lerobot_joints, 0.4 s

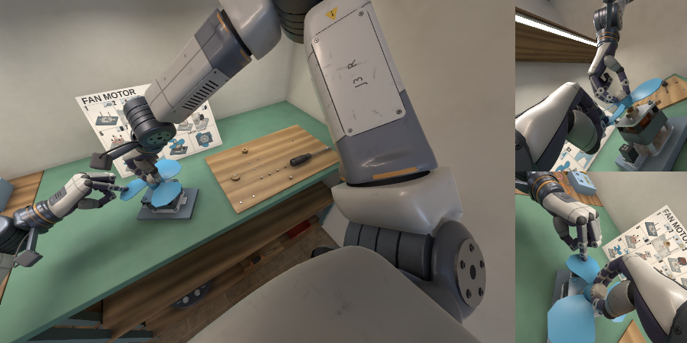R joints 133 12 -137 105 89 -28 66, 552 7 142, -1 0 -100, 88 47 -1, 22, tips 14 28 124, 24 63 125, 6 66 125, -10 41 57, -22 41 52. L joints 45 41 -45 85 143 -51 -82, 580 82 124, 15 -81 -57, -11 56 -82, 0, tips 21 -44 80, 18 -44 123, 6 -44 75, -10 -40 66, -22 -39 60. Torso joints 600. Base. Camera 113 -46 511, 55 -41 -73, -59 -81 0
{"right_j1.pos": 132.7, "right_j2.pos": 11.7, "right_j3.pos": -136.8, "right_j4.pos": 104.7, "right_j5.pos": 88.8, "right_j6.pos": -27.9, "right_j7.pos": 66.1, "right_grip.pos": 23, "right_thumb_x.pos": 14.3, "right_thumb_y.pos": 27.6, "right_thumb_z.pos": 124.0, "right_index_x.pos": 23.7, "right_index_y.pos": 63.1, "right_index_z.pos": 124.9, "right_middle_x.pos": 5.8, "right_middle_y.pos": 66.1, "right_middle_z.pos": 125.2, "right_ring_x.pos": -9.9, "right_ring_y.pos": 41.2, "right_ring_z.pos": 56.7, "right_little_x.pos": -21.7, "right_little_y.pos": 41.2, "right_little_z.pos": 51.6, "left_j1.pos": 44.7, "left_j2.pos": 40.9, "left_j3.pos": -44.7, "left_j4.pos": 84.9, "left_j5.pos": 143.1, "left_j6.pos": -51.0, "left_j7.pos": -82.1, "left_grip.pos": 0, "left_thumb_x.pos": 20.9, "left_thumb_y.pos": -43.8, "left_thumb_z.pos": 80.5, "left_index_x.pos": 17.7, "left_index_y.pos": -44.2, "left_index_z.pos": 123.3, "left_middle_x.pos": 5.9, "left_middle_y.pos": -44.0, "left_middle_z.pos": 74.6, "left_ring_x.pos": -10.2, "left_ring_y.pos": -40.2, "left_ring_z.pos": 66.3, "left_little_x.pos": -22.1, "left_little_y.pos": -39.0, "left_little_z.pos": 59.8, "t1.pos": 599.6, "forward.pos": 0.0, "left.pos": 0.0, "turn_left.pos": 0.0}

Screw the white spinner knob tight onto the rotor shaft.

{"right_j1.pos": 124.8, "right_j2.pos": 6.5, "right_j3.pos": -123.8, "right_j4.pos": 99.8, "right_j5.pos": 83.6, "right_j6.pos": -66.4, "right_j7.pos": 108.6, "right_grip.pos": 8, "right_thumb_x.pos": 17.4, "right_thumb_y.pos": 46.1, "right_thumb_z.pos": 118.5, "right_index_x.pos": 22.7, "right_index_y.pos": 54.5, "right_index_z.pos": 122.9, "right_middle_x.pos": 6.0, "right_middle_y.pos": 55.8, "right_middle_z.pos": 121.6, "right_ring_x.pos": -9.9, "right_ring_y.pos": 43.1, "right_ring_z.pos": 55.7, "right_little_x.pos": -21.5, "right_little_y.pos": 41.6, "right_little_z.pos": 51.1, "left_j1.pos": 44.8, "left_j2.pos": 40.7, "left_j3.pos": -44.8, "left_j4.pos": 84.7, "left_j5.pos": 143.0, "left_j6.pos": -51.0, "left_j7.pos": -82.1, "left_grip.pos": 0, "left_thumb_x.pos": 20.9, "left_thumb_y.pos": -44.4, "left_thumb_z.pos": 80.9, "left_index_x.pos": 16.7, "left_index_y.pos": -41.9, "left_index_z.pos": 121.7, "left_middle_x.pos": 5.7, "left_middle_y.pos": -43.9, "left_middle_z.pos": 75.2, "left_ring_x.pos": -10.4, "left_ring_y.pos": -39.7, "left_ring_z.pos": 66.8, "left_little_x.pos": -22.0, "left_little_y.pos": -38.6, "left_little_z.pos": 60.0, "t1.pos": 598.9, "forward.pos": 0.0, "left.pos": -0.1, "turn_left.pos": 0.0}
